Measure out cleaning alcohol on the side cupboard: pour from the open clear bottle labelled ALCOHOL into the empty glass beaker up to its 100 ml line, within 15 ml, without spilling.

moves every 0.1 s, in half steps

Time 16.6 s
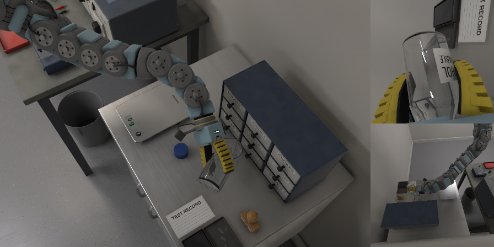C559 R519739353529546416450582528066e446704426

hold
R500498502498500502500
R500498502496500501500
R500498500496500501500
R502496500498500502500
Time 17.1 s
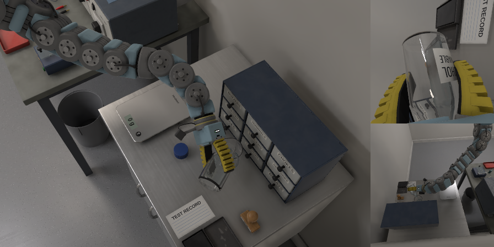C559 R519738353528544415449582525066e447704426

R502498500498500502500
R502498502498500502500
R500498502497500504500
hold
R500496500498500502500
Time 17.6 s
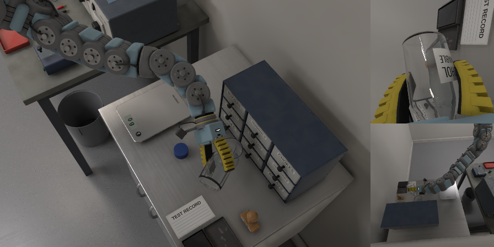C559 R519738353527543414447581524066e447704428

R500496498496502501500
R500496500496500501500
R502496500498500502500
R500498500498500502500
R502496500498500502500
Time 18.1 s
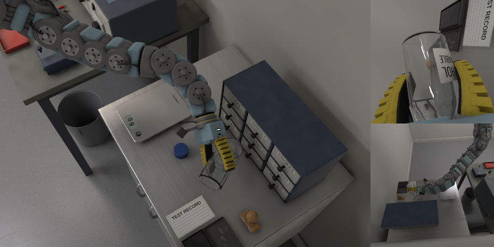C559 R519738353526540412446581521066e448704428

R500496502496500501500
R502496500496500501500
hold
hold
hold
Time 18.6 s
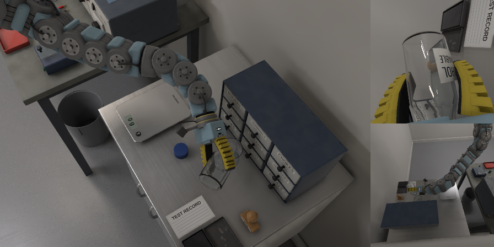C559 R519737353526539412445581520066e448705429

hold
R500498502
hold
hold
hold
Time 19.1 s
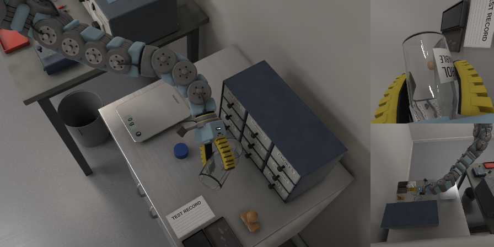C559 R519737353526539412445581520066e448705429

hold
hold
R500500500502500500500
R500502500504500499500
R500506498509500494500
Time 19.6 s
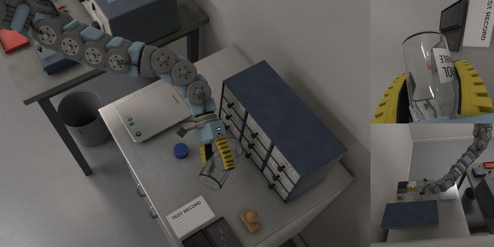C559 R519738353526541413446581522066e448705429

R498506498514500490500
R497502495520500490500
R498498498525500488500
R502490498525500486500
R504488501525500484500
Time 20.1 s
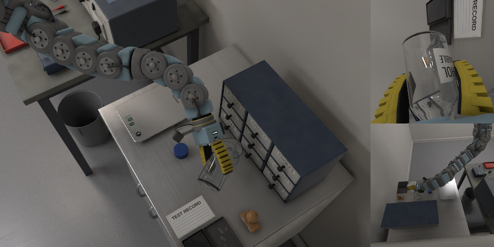C559 R518738353532555423456581539066e444702421

R502482500525500484500
R502480500527498487500e478488443
R502480500527500487500e481496439
R504476501525500486500
R504478503520500490500
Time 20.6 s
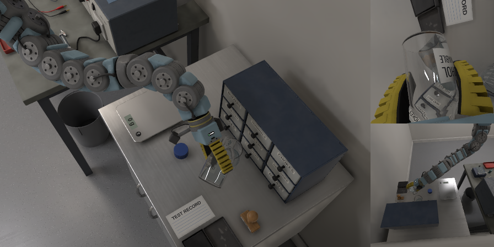C559 R519732354540567437466574558066e438699407

R502484500514500492500
R502492500509500496500
hold
hold
hold
